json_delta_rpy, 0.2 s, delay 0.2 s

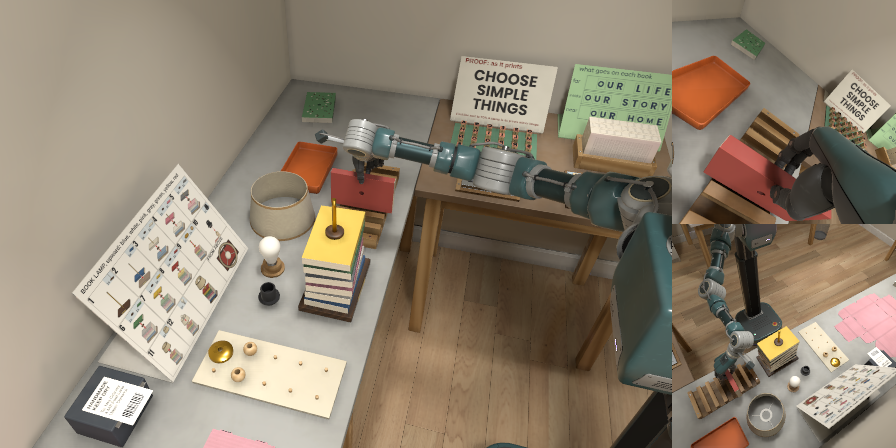R 648 -483 152, 1 0 -100, -1 -100 0, 15, tips 15 33 124, 24 63 125, 6 63 125, -10 41 57, -22 41 52. Base. Camera 391 620 1054, 21 -69 -69, -96 -28 -1

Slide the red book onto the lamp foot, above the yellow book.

{"arm": {"position": {"x": 0.7, "y": -0.7, "z": 30.4}, "rotation": {"roll": 2.0, "pitch": -0.5, "yaw": -1.5}, "grip": 0.00}}
